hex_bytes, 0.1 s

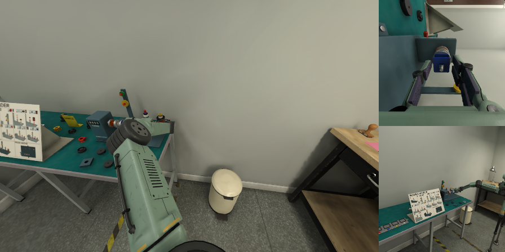R -365 438 624, -99 1 14, -1 -100 0, 47. Base. Camera 553, 0 58 81, 100 0 0

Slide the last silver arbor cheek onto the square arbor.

8097FD77581B7FE8017B6800800800
